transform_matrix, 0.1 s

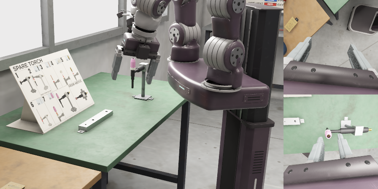R 200 -507 1077, 8 -18 -98, -47 -87 12, 36. L 370 248 1137, 17 -23 -96, -98 -3 -17, 94. Base. Camera 617 1361 1445, -23 -92 -30, -97 23 3
right matrix: 0.877 -0.475 0.076 0.200 -0.457 -0.872 -0.177 -0.507 0.150 0.120 -0.981 1.077; gripper: 0.036
left matrix: -0.013 -0.985 0.173 0.370 -0.973 -0.028 -0.229 0.248 0.231 -0.172 -0.958 1.137; gripper: 0.094
base: 0.000 0.000 0.000

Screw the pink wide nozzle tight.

done
